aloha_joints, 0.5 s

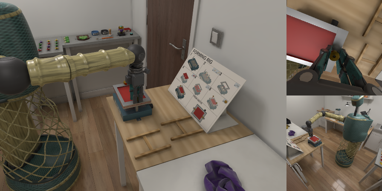R joints 100 31 77 89 99 83 19, 824 -82 121, 0 0 -100, 60 -80 0, 25. Torso joints 637. Base. Camera 1048 -918 706, -18 81 -55, 98 22 0
[1.743, 0.539, 1.352, 1.546, 1.723, 1.448, 0.336, 0.22, 0.637, 0.000, 0.000, 0.000]

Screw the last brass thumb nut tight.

[2.001, 0.438, 0.955, 1.547, 1.993, 1.193, 1.284, 0.14, 0.636, 0.000, 0.000, 0.000]
